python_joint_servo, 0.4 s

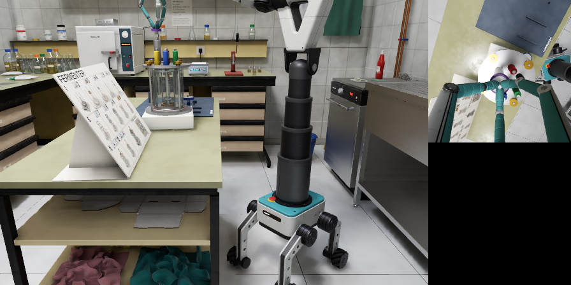R joints 113 52 -100 81 -78 102 75, 552 -298 1213, -3 -3 -100, -69 72 0, 2, tips 0 -8 199, 7 4 199, -6 4 199. Torso joints 457. Base. Camera 1223 870 1157, -61 -74 -30, -77 64 0
arm.servo_j([1.970, 0.901, -1.753, 1.412, -1.367, 1.774, 1.309])
arm.gripper.move(0.002)
arm.move_thumb(0.000, -0.008, 0.199)
arm.move_index(0.007, 0.004, 0.199)
arm.move_middle(-0.006, 0.004, 0.199)
torso.move(0.457)
base.move(0.000, 0.000, 0.000)

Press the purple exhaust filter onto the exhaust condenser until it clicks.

arm.servo_j([1.960, 0.912, -1.748, 1.420, -1.361, 1.756, 1.308])
arm.gripper.move(0.014)
arm.move_thumb(0.000, 0.008, 0.193)
arm.move_index(-0.013, -0.008, 0.189)
arm.move_middle(0.014, -0.010, 0.189)
